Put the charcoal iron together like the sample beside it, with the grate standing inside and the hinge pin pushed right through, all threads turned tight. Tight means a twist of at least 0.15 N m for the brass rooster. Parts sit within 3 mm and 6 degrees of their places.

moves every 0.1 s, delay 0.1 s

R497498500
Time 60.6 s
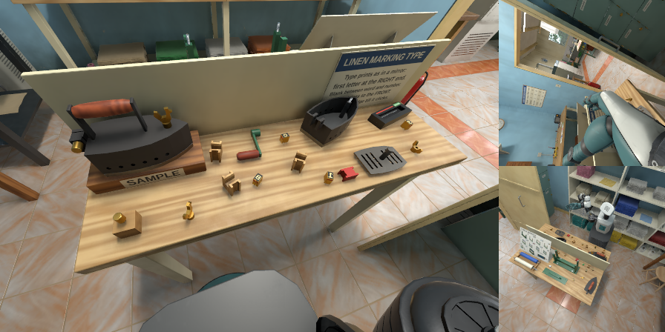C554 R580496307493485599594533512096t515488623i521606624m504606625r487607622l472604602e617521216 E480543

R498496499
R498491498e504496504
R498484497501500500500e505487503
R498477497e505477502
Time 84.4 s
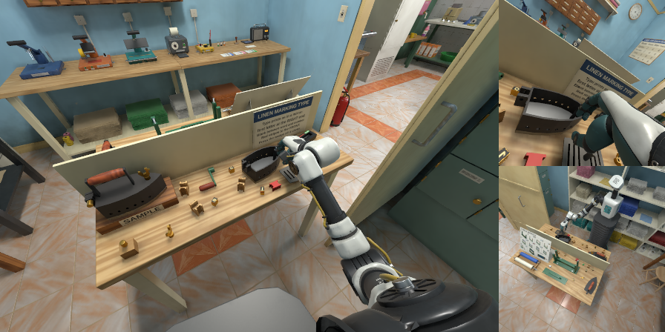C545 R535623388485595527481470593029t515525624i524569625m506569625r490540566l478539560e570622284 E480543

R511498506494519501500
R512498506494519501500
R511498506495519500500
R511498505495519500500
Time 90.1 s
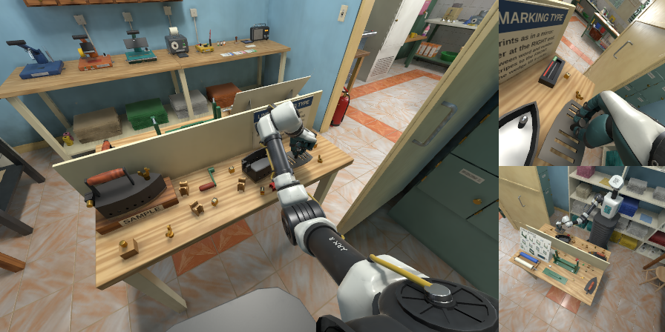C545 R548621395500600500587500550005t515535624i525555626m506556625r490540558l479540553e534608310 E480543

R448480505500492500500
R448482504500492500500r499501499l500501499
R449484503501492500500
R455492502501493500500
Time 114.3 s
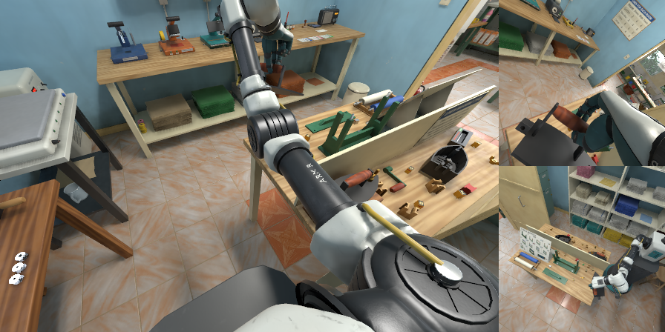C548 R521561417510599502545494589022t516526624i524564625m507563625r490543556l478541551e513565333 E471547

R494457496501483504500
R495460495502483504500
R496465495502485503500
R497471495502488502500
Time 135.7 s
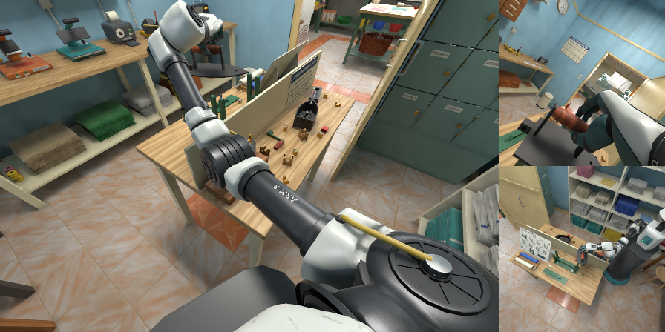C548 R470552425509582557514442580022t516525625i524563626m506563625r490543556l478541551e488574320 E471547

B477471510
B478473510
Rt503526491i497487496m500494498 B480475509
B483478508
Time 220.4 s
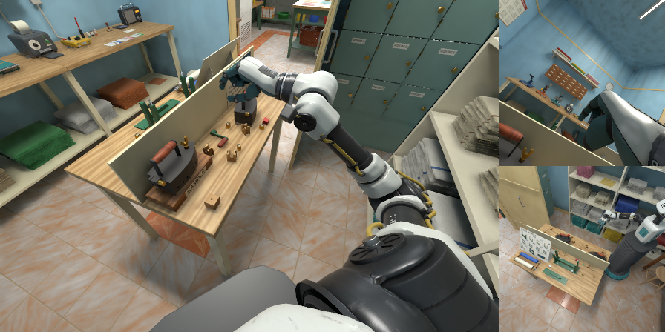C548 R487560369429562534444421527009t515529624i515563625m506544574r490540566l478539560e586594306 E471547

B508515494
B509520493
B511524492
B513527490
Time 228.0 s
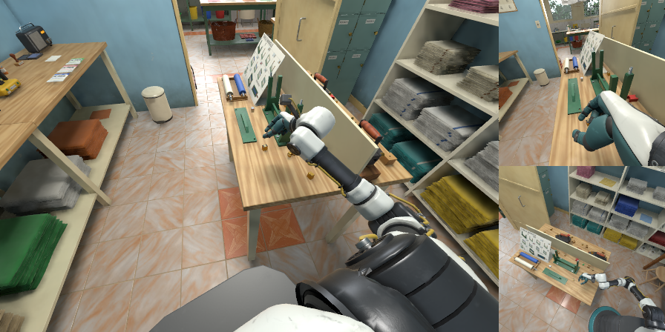C548 R520611389436575517529504596009t515529624i515563625m506544574r490540566l478539560e587605295 E471547

R520519502491517502500
R520518502492517502500
R521518501493518502500
R522518500493518502500
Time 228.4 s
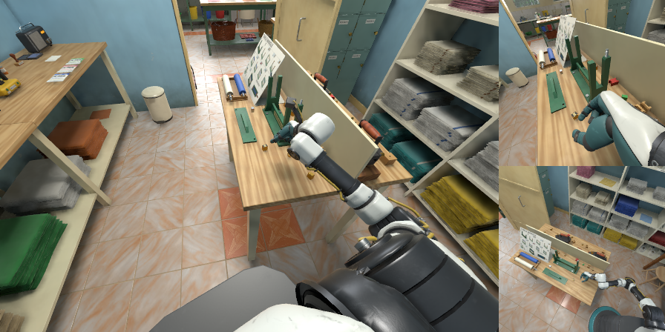C548 R529619391438575524551516584009t515529624i515563625m506544574r490540566l478539560e587606293 E471547

R522518499494519502500
R522517499494519502500
R522517498495519502500
R523516498496519501500
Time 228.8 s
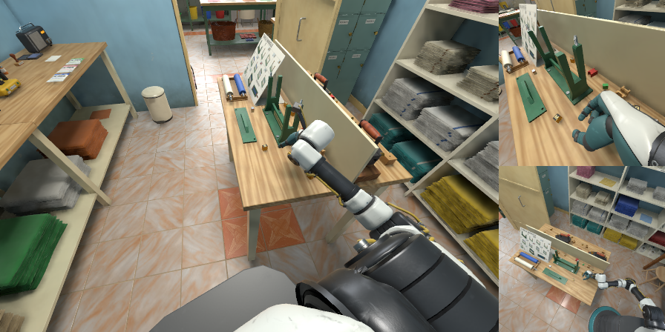C548 R537626391442575532569523569009t515529624i515563625m506544574r490540566l478539560e587607291 E471547

R524515497496519501500
R524515495496519501500
R524515495497519501500
R518516498499517501500
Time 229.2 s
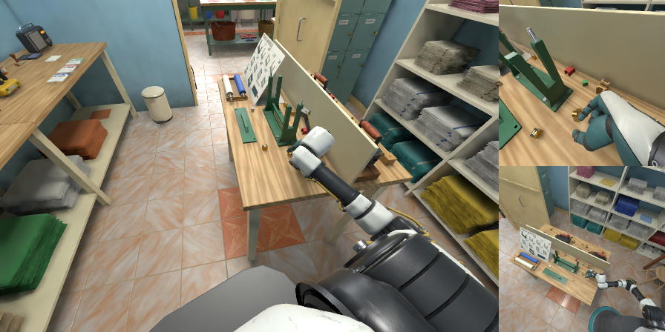C548 R548633390451576542584528547009t515529624i515563625m506544574r490540566l478539560e588608288 E471547

R511517502499513500500
R501518506499507500500
R494515508
R494509505
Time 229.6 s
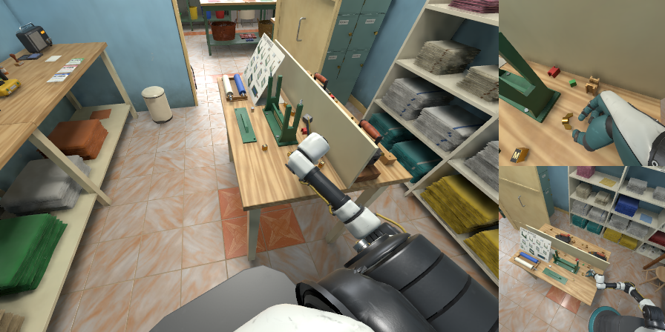C548 R552640392457576548590530533009t515529624i515563625m506544574r490540566l478539560e582614287 E471547

R497502502
hold
hold
hold
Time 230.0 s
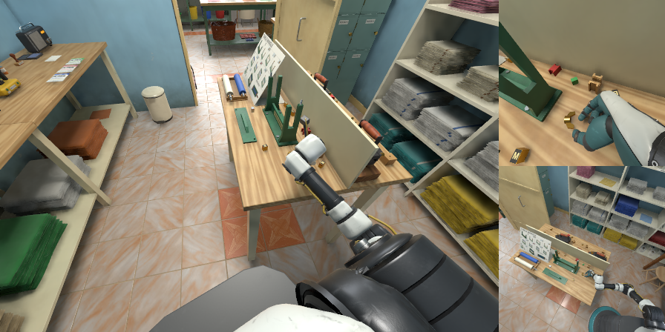C548 R551642393457576548590529533009t515529624i515563625m506544574r490540566l478539560e578616287 E471547

hold
hold
hold
R500498499
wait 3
R498503502501501500500
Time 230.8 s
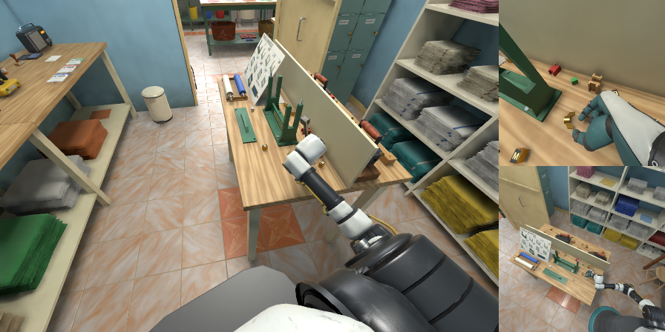C548 R551642393457576548590529533009t515529624i515563625m506544574r490540566l478539560e578616287 E471547

R497508505
R495510506
R494508506500500499500
R494508505
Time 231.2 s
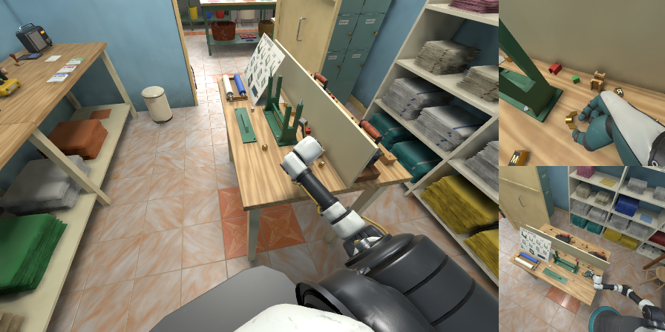C548 R549646395458576549590529533009t515529624i515563625m506544574r490540566l478539560e573619288 E471547

R495506504
hold
R498500500
hold
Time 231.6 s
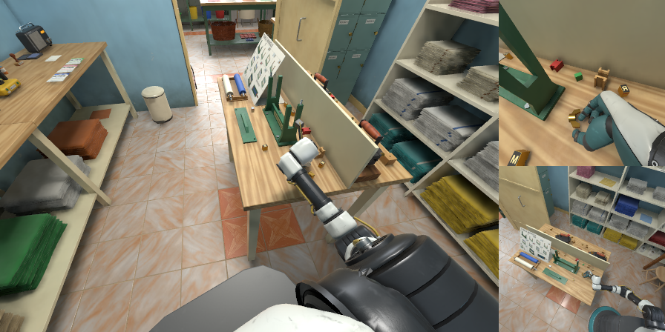C548 R548648396458576549590529533009t515529624i515563625m506544574r490540566l478539560e570620288 E471547

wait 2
Rt500505500i500496500
hold
Rt500505500
Rt500504500i500496500
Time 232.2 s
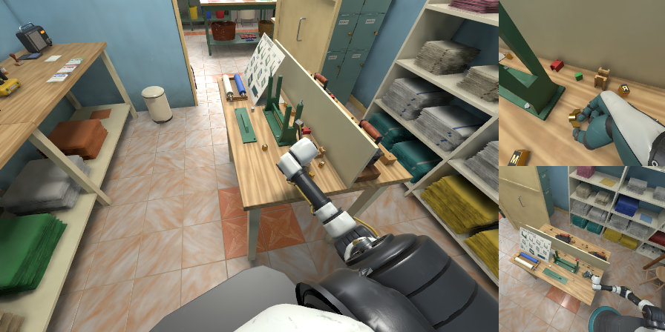C548 R548648396458576549590529533005t515532624i515561625m506544574r490540566l478539560e569621288 E471547

Rt500504500i500496500
Rt500504500i500496500
Rt500501500i500498500
Rt501504498i501496498m500500499
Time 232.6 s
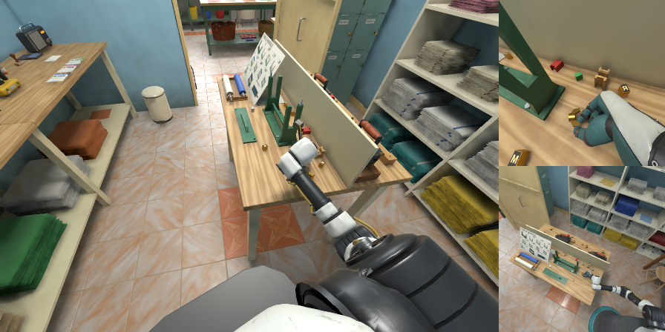C548 R548648396458576549590529533000t515536625i516557626m506544574r490540566l478539560e569621288 E471547

Rt501509497i502492497m500500497r500500497l501500497
Rt501511496i502490496
R500494499m500500497r500500497
R500488499m500500497r500500497l501501497
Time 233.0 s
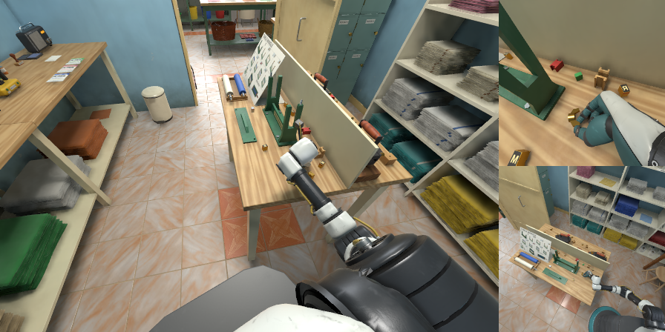C548 R548648396458576549590529533000t515538624i517556625m506544571r490540563l479539557e570620288 E471547

R499483499m500500497
R499483499i501490496m500500497r500500497
R499486499i501489496m500500497r500500497l500500498
Rt501510497m500500497l500500498
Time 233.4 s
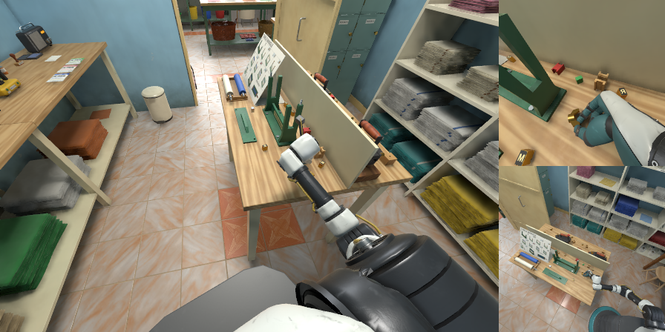C548 R548642396458576549590529533000t515538624i516556625m506544568r490540560l479540554e571619290 E471547

Rm500500497r500501497l500500498
hold
Rm500501497l500501499
hold
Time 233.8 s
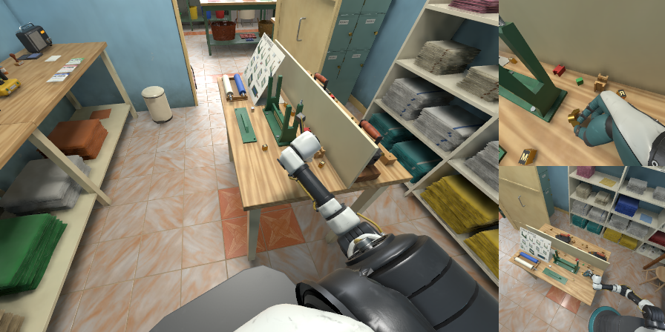C548 R548641396458576549590529533000t515538624i516556625m507544565r490541557l479540552e572619290 E471547

R500497499500497498500r499501499l500501499
R499494499501494495500
R499492499502491492500
R498491498502488490500r500502499
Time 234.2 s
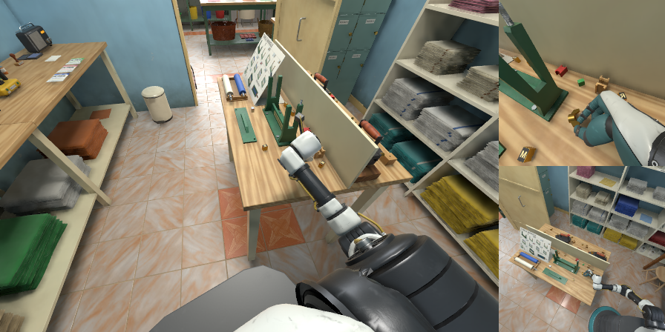C548 R548641396459578547589525538000t515538624i516556625m507545563r490542556l478541551e572618290 E471547

R498490498502486488500
R498489498502485487500
R498489498502485487500
R498489498502485487500
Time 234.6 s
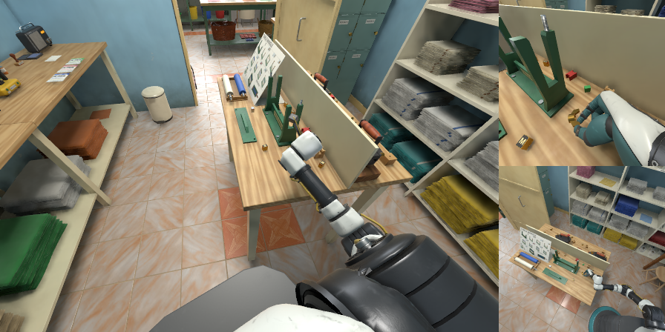C548 R548637396464583541583509555000t515538624i516556625m507545563r490543556l478541551e574618289 E471547

R498491498502486487500
R498491498502486487500
R497491498502486487500
R497492497502485486500
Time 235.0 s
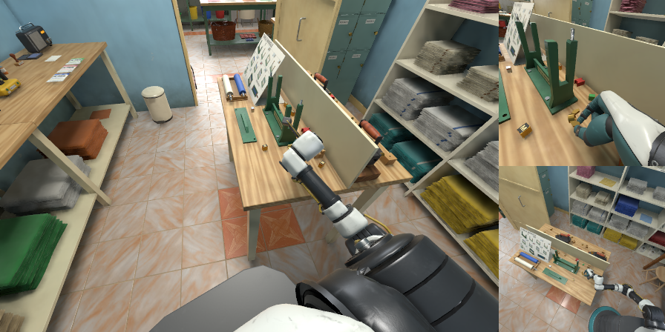C548 R548634395473589536568491572000t515538624i516556625m507545563r490543555l478541551e576617288 E471547

R497493497502485486500
R498494497503486486500
R498494497503486486500
R497495497502486486500
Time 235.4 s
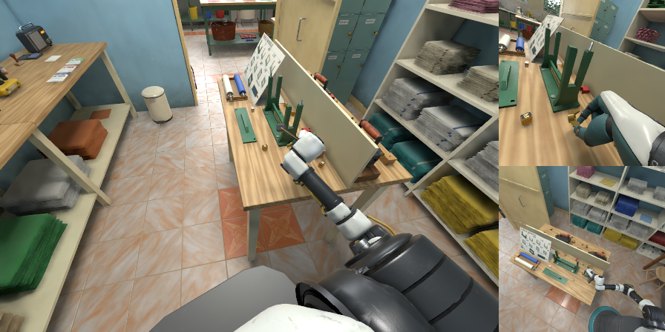C548 R547632394482592535552479583000t515538624i516556625m507545563r490543555l478541551e578617287 E471547

R497496497502486486500
R497497497503487486500
R496498497503487486500
R496499497503486486500
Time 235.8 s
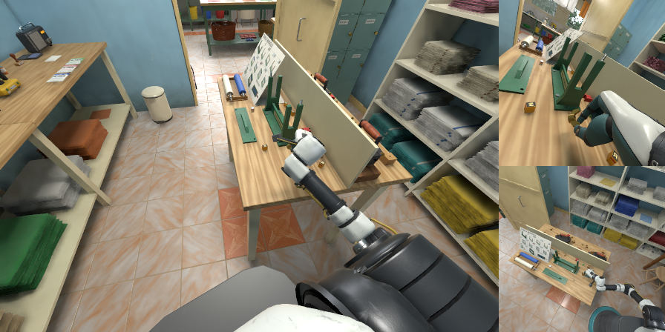C548 R547632393494593535530468590000t515538624i516556625m507545563r490543555l478541551e579616285 E471547

R496499497503486485500
R497500497503487485500
R496501497503487486500
R496502497504487486500
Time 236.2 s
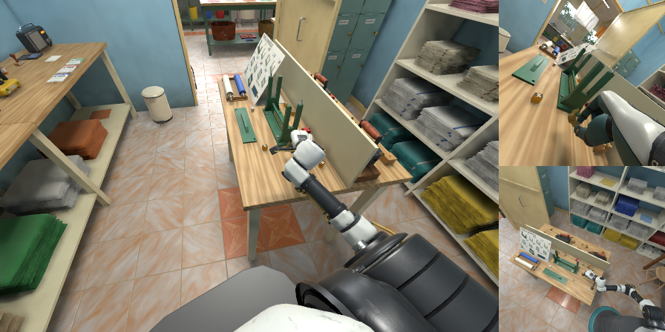C548 R546632392507592539505461592000t515538624i516556625m507545563r490543556l478541551e580617283 E471547

R496502497504487485500
R496503497504488485500
R496504497503488485500
R496504497504488485500
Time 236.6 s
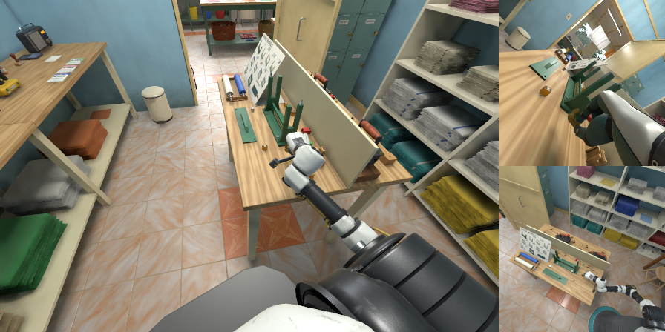C548 R545634392518587545480458589000t515538624i516556625m507545563r490543556l478541551e580618280 E471547

R495504497504487485500
R495506497504487485500
R496506497504488485500
R496506496504489486500
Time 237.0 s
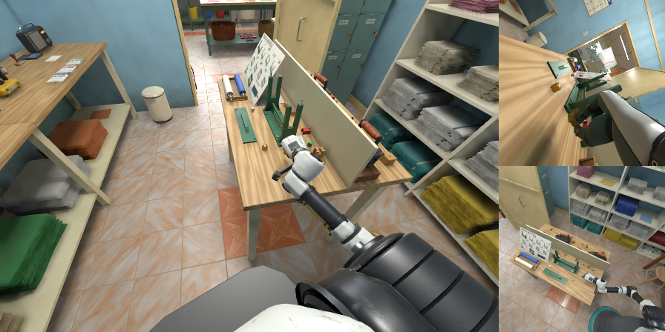C548 R544636391527580554456461581000t515538624i516556625m507545563r490543556l478541551e580619277 E471547

R496507497503491488500
R497510497503493491500
R498513498502495495500
R499513499
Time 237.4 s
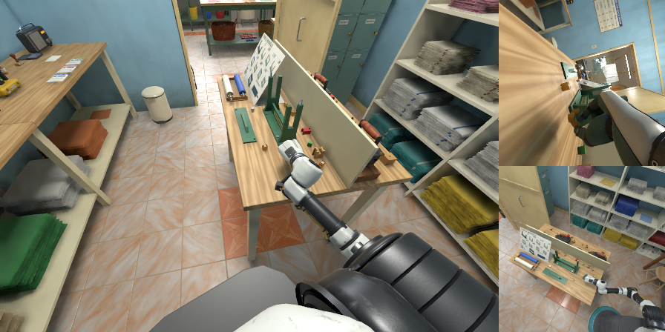C548 R543640390532572561440465572000t515538624i516556625m507545563r490543556l478541551e579621273 E471547

R499509500
hold
hold
hold
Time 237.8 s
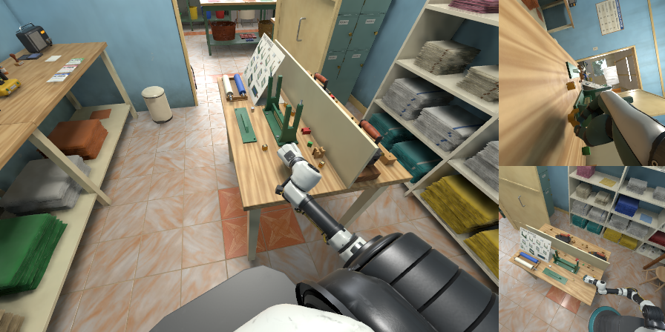C548 R543643390532572561440465572000t515538624i516556625m507545563r490543555l478541551e577622273 E471547

R499499499
R499500499501500499500
R499501499
R499501499502500499500
R499500499502500499500
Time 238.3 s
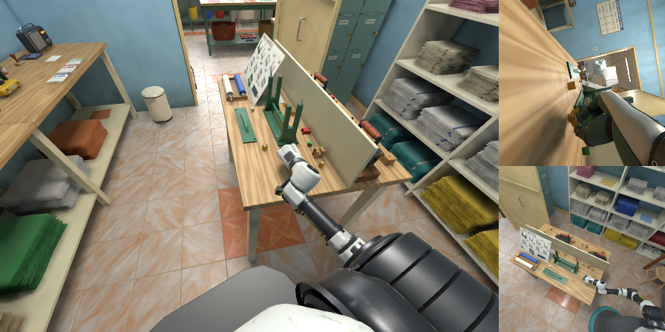C548 R543644390533571562440465572000t515538624i516556625m507545563r490543556l478541551e577622272 E471547

R499501499502500498500
R499501499
R499501499501500499500
R499500499502500499500
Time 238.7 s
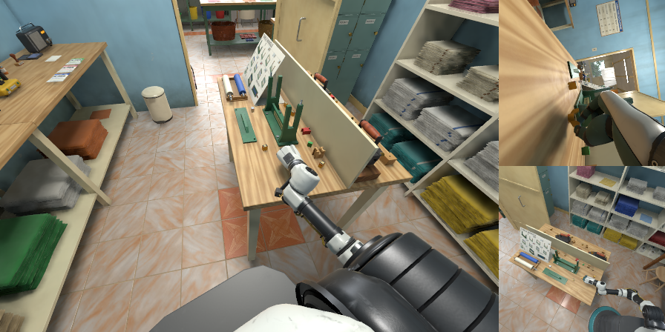C548 R543645390534569564439465571000t515538624i516556625m507545563r490543556l478541551e576623271 E471547

R499501499
hold
R499500499501500500500
hold
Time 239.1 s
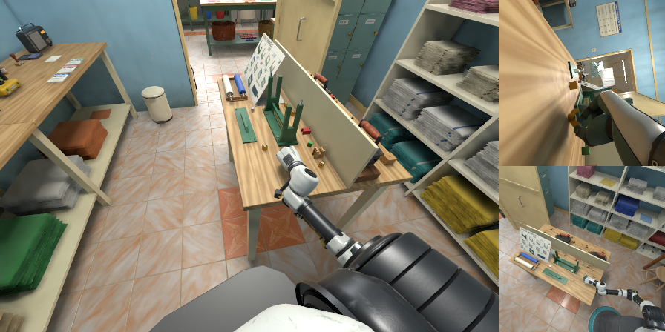C548 R543645390535568565439464570000t515538624i516556625m507545563r490543555l478541551e576623271 E471547

R499499499
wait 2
Rt501505498i501495498
Rt499500500i500499500
Rt500498500i500502500
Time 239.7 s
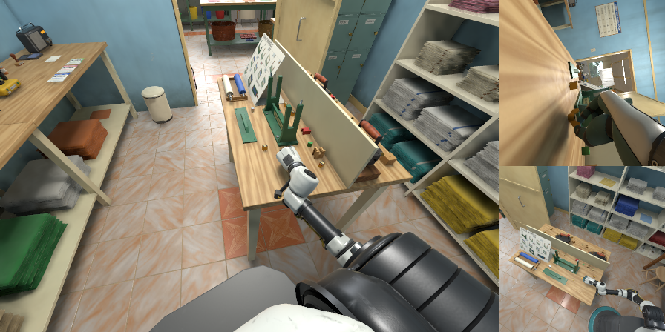C548 R543646390535567565439463570000t515537624i516556625m507545563r490543556l478541551e576624270 E471547

Rt500496500i499504500
Rt500496500i499504500
Rt500497500
Rt501498500i500502500m500500502r500499502l501498502
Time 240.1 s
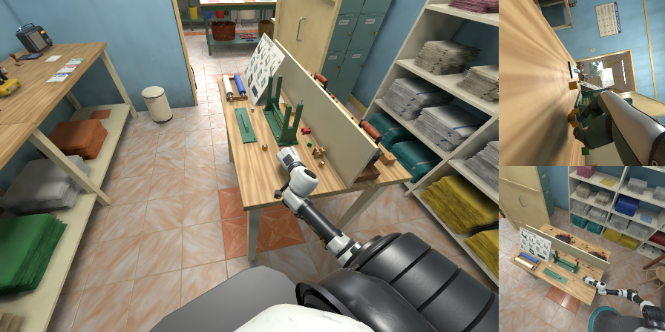C548 R543645390535567565439463570005t515532624i515561625m507545563r490543556l478541551e576624270 E471547

Ri500502500m500499507r500498506l500498505
Rt500499500i500502500m500499505r500498504l500499504
Rt500499500m500499507r500497504l500500503
R498497497m500500505r500499505l500501503
R496493494m500500505
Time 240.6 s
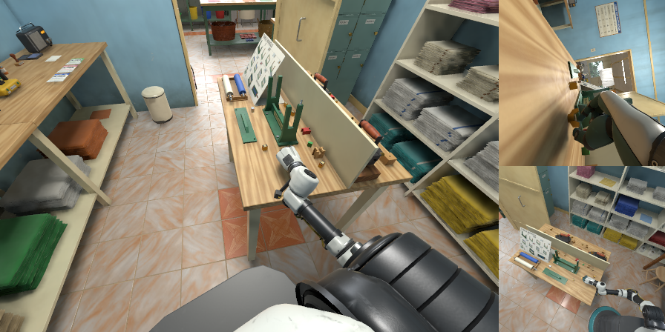C548 R543645390535567565439463570007t515531624i516563625m507544569r490540561l478540555e576624270 E471547

R494489490r500501503l500500502
R492485487r500500502
R492483485r500500501l501500501
R491482484l501500501
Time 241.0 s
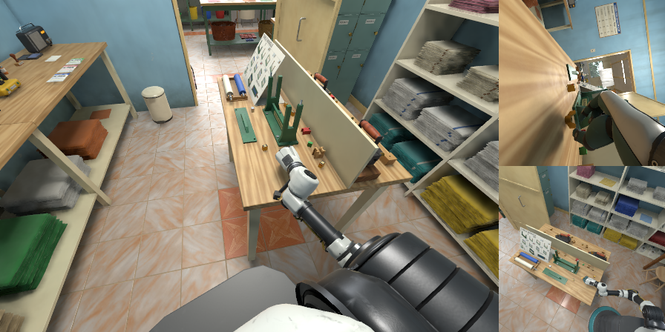C548 R541641386534567565439463570007t515531624i516563625m507544574r490540566l478540558e577623267 E471547

R492486487
R495492493l500499501
hold
hold
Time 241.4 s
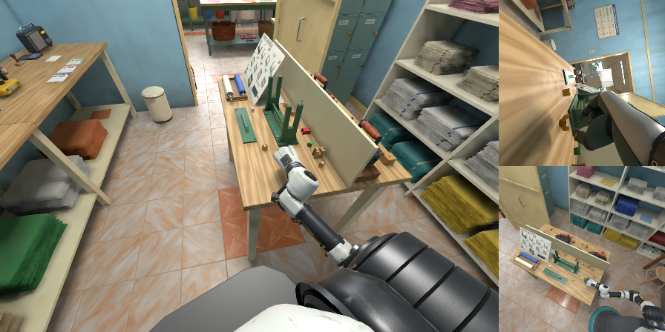C548 R539637382535567565439463570007t515531624i516563625m507544574r490540566l479540559e576624266 E471547

hold
hold
R504495500500503499500t500493500i500506500
R509492501500507498500
R515487501499510497500
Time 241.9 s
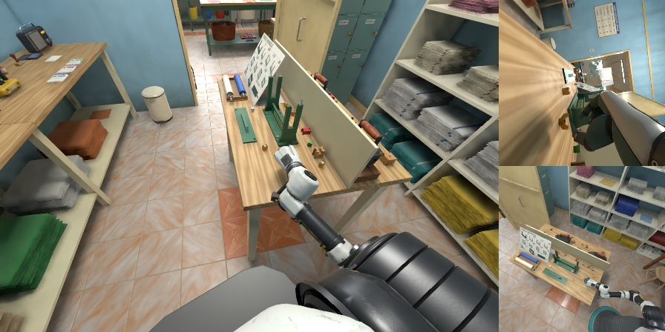C548 R540636382537567564441464572012t515528624i516566625m507544574r490540566l478539560e577624266 E471547

R519484500499512497500
R523481498500515497500
R525479497501517497500
R525477495501518498500
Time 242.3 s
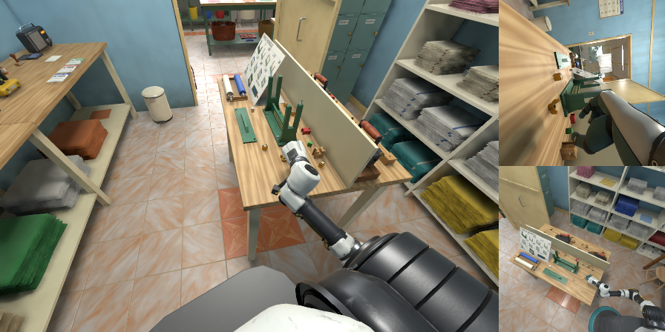C548 R549630381550566556453466582017t515524624i516569625m507544574r490540566l478539560e578622269 E471547

R524477494501517498500
R524476492502517498500
R523476490503517498500
R520478489503516499500
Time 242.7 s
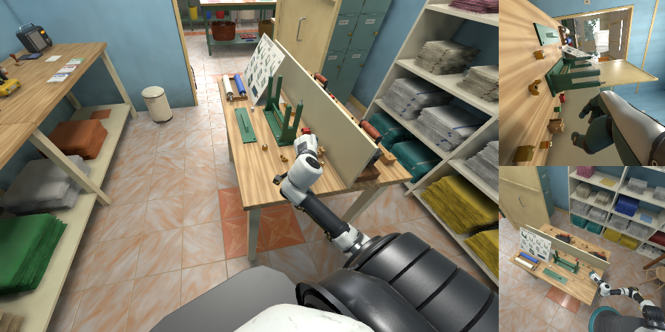C548 R560621378563564544473465590017t515524624i516569625m507544574r490540566l478539560e581620273 E471547

R517480489503515500500
R513483491503512500500
R509487493502509499500
R505492496501505499500
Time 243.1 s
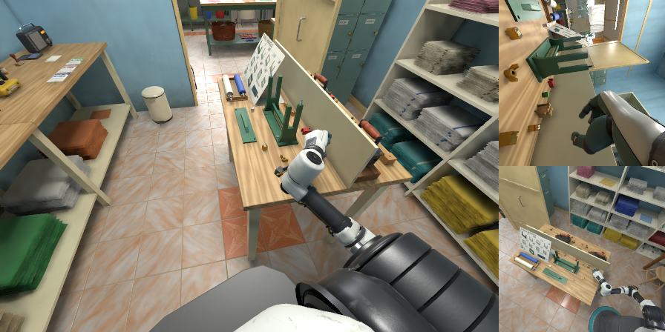C548 R567614374570562534490461592017t515524624i516569625m507544574r490540566l478539560e582618276 E471547

hold
hold
hold
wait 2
B504503497
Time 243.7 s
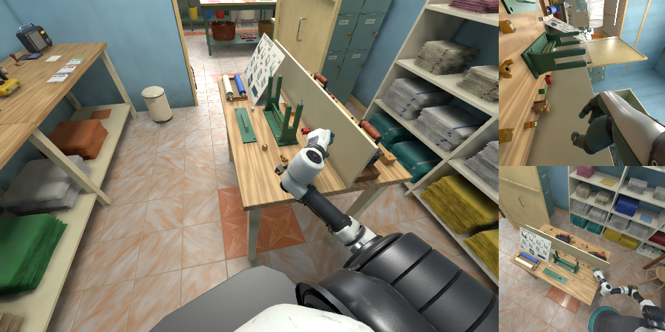C548 R568613373572562532493461592017t515524624i516569625m507544574r490540566l478539560e582618276 E471547

B510510492
B517517487
B524523482
B531528478
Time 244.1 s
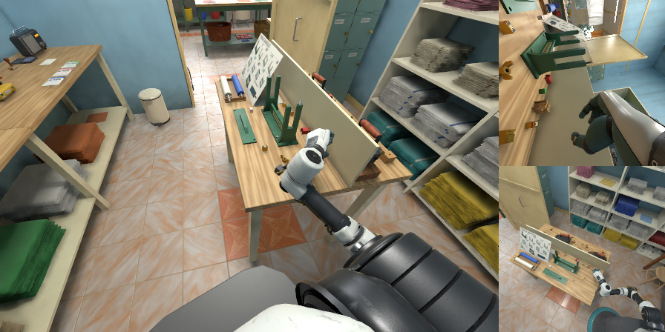C548 R567613373572562532493461592017t515524624i516569625m507544574r490540566l478539560e581619277 E471547

R497500501 B537534474
B541538470
B544541467
B548543464
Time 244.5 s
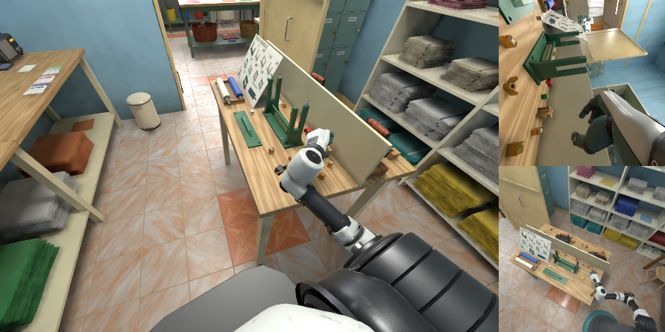C548 R568613373572562532493461592017t515524624i516569625m507544574r490540566l478539560e583619277 E471547

B549544464
B550545463
B550546463
B548544464
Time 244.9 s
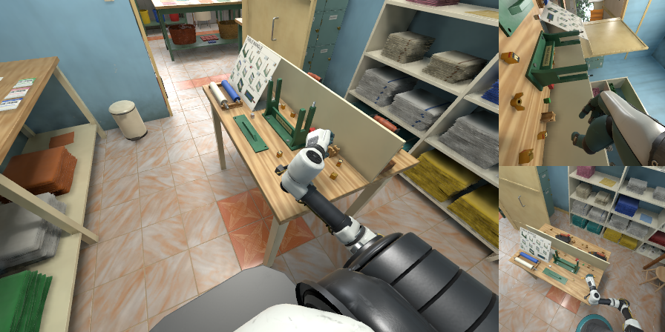C548 R568613373572562532492461592017t515524624i516569625m507544574r490540566l478539560e582618276 E471547

B546542467
B542538470
B538535472
B532529476
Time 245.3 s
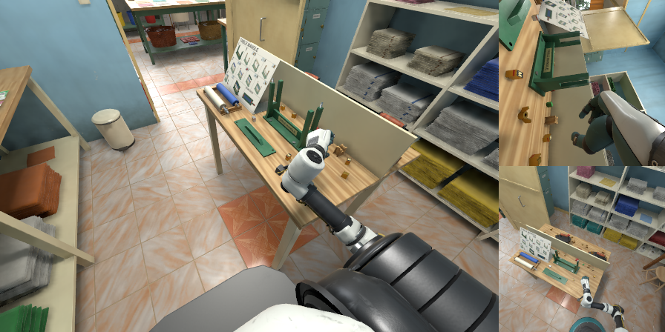C548 R569613373572562532492461592017t515524624i516569625m507544574r490540566l478539560e585618276 E471547

B526524480
B519518485
B512512491
hold
